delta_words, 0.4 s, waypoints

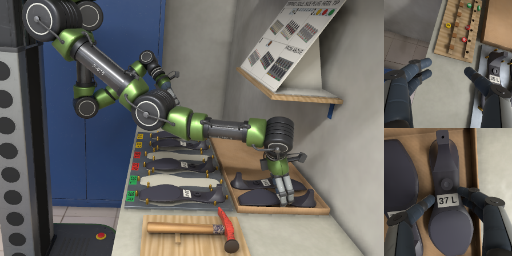R 314 497 861, 31 95 -2, 7 -4 -100, 44, tips 0 -32 145, 12 24 146, -12 33 147. L -34 410 1468, 57 82 5, 23 -10 -97, 58, tips 0 39 146, 12 -37 147, -12 -37 147. Base. Camera 1321, 3 33 94, 100 -9 0

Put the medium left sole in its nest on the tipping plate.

R up 35 tipaway 0 close 16t500515497i500489497m500485497 L right 0 close 1t500500500i500499500m500500500 B500500500
